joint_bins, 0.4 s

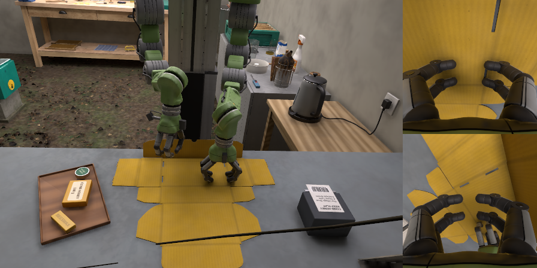R joints -13 -1 64 48 40 -127 -97, 570 -100 92, 19 -3 -98, -88 43 -18, 20, tips 18 -19 131, 18 17 130, -18 20 130, -18 -17 130. L joints -13 15 44 37 37 -113 -40, 594 81 1, 7 -1 -100, 0 100 -1, 45, tips 18 31 130, 18 -30 130, -18 -31 131, -18 31 131. Torso joints 726. Base. Camera 1347 -79 674, -84 9 -54, 7 100 6

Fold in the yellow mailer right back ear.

145 158 118 91 138 126 169 40 128 127 129 128 130 129 128 129 129 128 126 129 128 128 128 128 128 128 128 136 128 128 128 128 127 128 128 128 128 128 128 128 128 128 128 128
